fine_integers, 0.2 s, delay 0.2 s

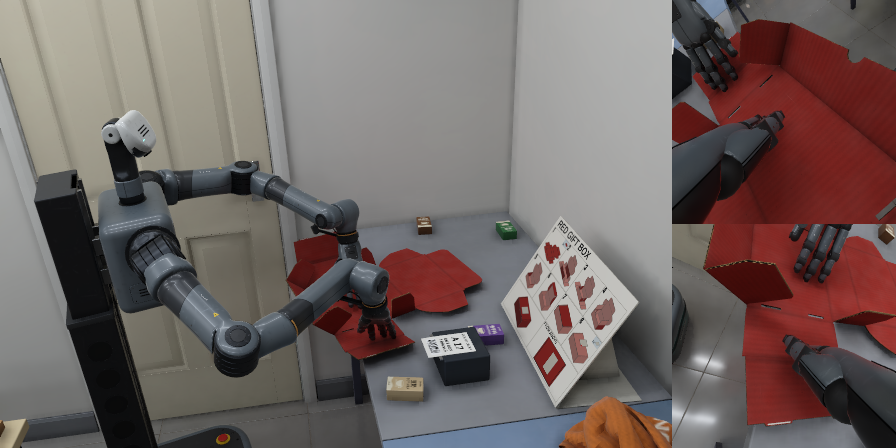R 521 -358 813, -23 -35 -91, 52 74 -42, 29, tips 58 103 74, 33 140 100, 6 159 94, -22 147 94. L 587 -22 819, 4 39 -92, 8 91 40, 25, tips 58 -103 74, 33 -142 97, 6 -147 108, -22 -144 97. Base. Camera 75 -1518 1770, 28 86 -43, 93 -35 -8
52143,-35824,81341,-8908,-28209,6305,2947,5786,10325,7417,3293,13977,10034,560,15868,9377,-2215,14655,9383,58742,-2161,81915,1323,30469,6289,2494,5764,-10311,7376,3328,-14236,9663,560,-14675,10798,-2187,-14424,9693,0,0,0

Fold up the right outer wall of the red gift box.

48433,-35511,80452,-8620,-27832,6825,1530,5783,10296,7411,3300,14330,9474,560,15124,10391,-2168,14360,9733,58883,-1836,81522,1294,30427,6866,2191,5752,-10314,7376,3363,-14289,9646,560,-14244,11191,-2216,-14367,9757,11,0,10
